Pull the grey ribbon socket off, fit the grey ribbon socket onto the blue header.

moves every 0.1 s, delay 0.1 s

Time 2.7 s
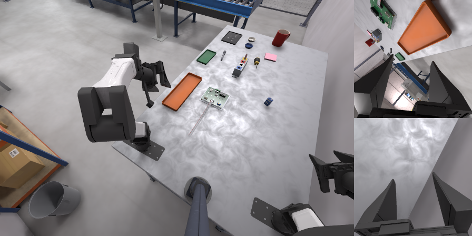C556 R625630298510574566598480507075 L480629377557568546418551526075

hold
L507500500499501501500
L517501501498503504500
L530501502496505507500
L543502503495506510500
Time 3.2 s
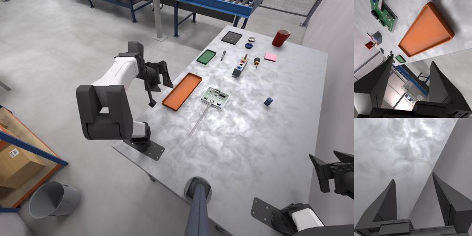C556 R625630298510574566598480507075 L484630378556571543417549527075

L554504503494508513500
L561506504495509515500
L564508504497510516500
L564511503499510517460
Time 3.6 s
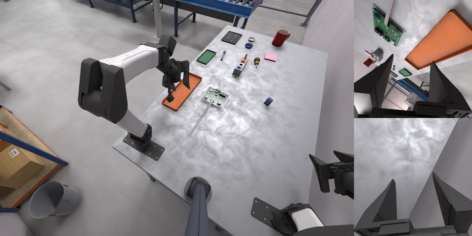C556 R625630298510574566598480507075 L505631379547582533413536533075

L562514503501510517460
L559516503502509516460
L552518503504509514475
L545519503505508512500
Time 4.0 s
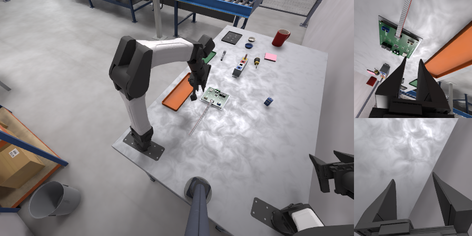C556 R625630298510574566598480507075 L528636381532590529412517545020

L536519502505507510500
L528518502504505507500
L520516501503504505500
L513512501503503504500
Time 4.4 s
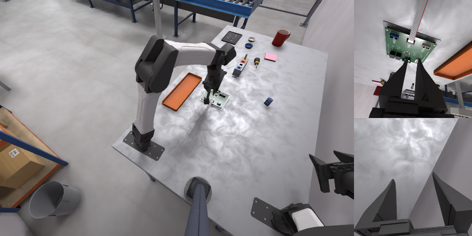C556 R625630298510574566598480507075 L541643382525591533415504553020

L509509501502502503500
L506506501502502502500
L503503501
L501501501
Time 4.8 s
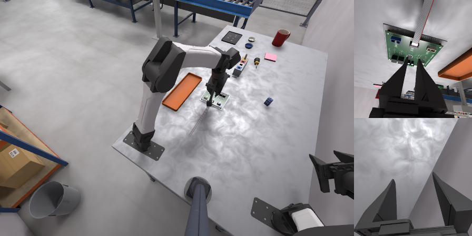C556 R625630298510574566598480507075 L544646382522591534417499556020

L501500501500500500500
hold
hold
L500503500501501500500
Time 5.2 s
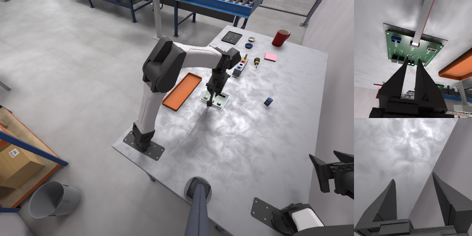C556 R625630298510574566598480507075 L544646382522591534417500556020

L501507499501502501500
L501510499501503502500
L501510500502503501500
L500510500502502501500
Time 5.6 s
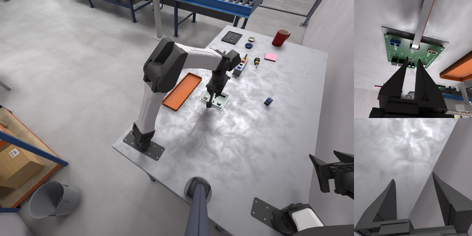C556 R625630298510574566598480507075 L545649382522591535418498558020

L500509499501502501500
hold
L500503500
hold
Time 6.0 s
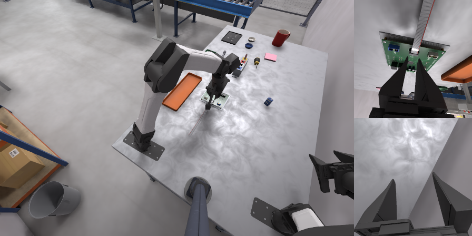C556 R625630298510574566598480507075 L545651381522591535420497559020

hold
hold
L500503500
L500504500
L500505500
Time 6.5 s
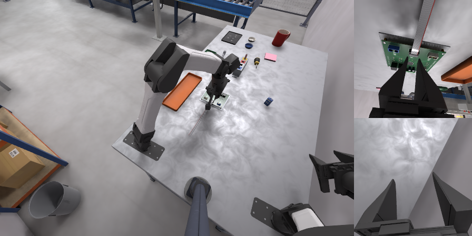C556 R625630298510574566598480507075 L545652381522591535420497559020

L500505500501500500500
L500504501
L500503501
L500502500
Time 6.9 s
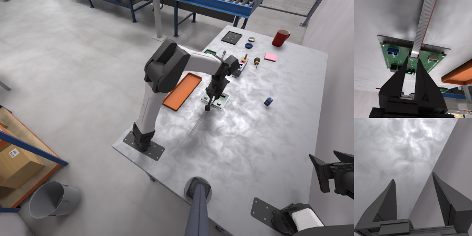C556 R625630298510574566598480507075 L545653381522591536419496559020

hold
hold
L499501500500500500480
hold
L500501500
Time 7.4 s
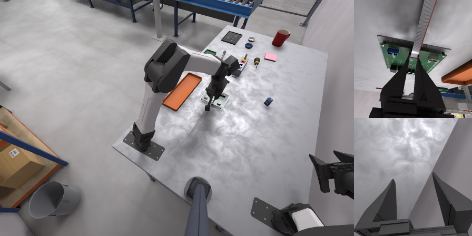C556 R625630298510574566598480507075 L545653381523590536419497559016

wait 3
L500497500
L500492500
L500489500
L499487499
L500491499
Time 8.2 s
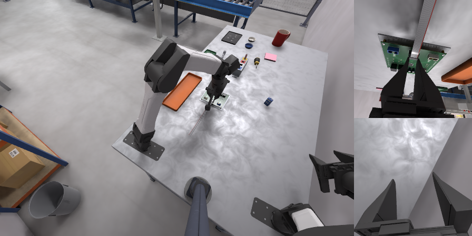C556 R625630298510574566598480507075 L545652382522591536419496559016

L499496500
hold
hold
L504498497
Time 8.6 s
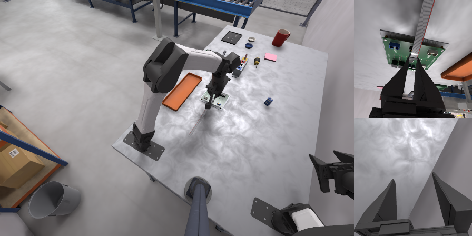C556 R625630298510574566598480507075 L544649381522591536419496559016

L509497494
L514498491
L516500489
L515503489
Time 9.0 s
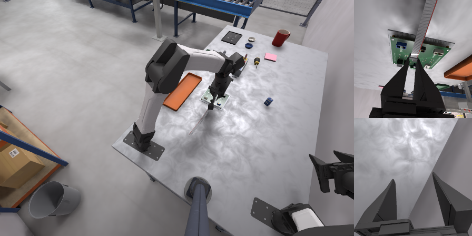C556 R625630298510574566598480507075 L548649379523590536420497559016

L512505491
L508505494
L505504497
hold
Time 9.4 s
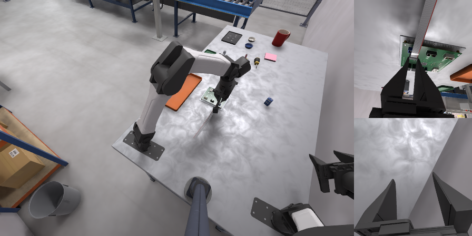C556 R625630298510574566598480507075 L552650376523591536420497559016

hold
hold
L501503501
L501504501
L501504501
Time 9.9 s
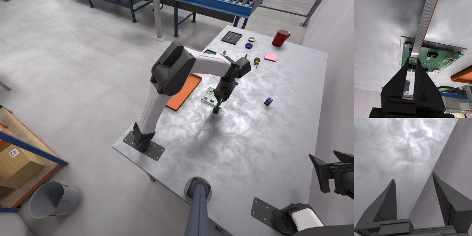C556 R625630298510574566598480507075 L553651376523591536420497559016

L501504501500499500500
L501504500
L500505500
hold
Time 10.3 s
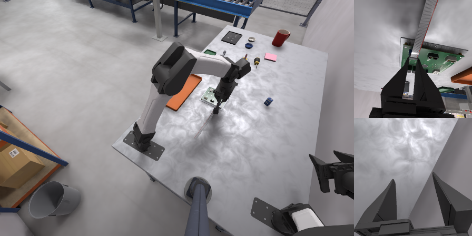C556 R625630298510574566598480507075 L553652376522591536419497559016

hold
hold
L501509500
L501514500
L500517500
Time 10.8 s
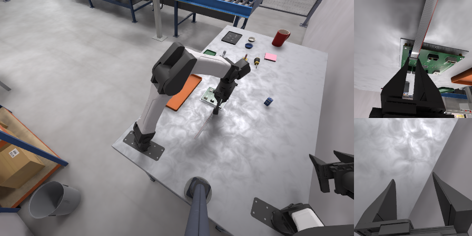C556 R625630298510574566598480507075 L553653376522591536419497559016

L500519500
L500500500500500500500
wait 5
L500501500
hold
hold
L500501500500500500511
hold
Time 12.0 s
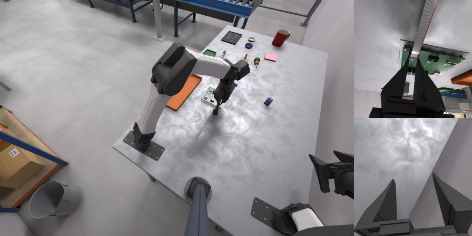C556 R625630298510574566598480507075 L553653376523590536419497559017

L500501499
hold
L499497500500500501511
L499490499
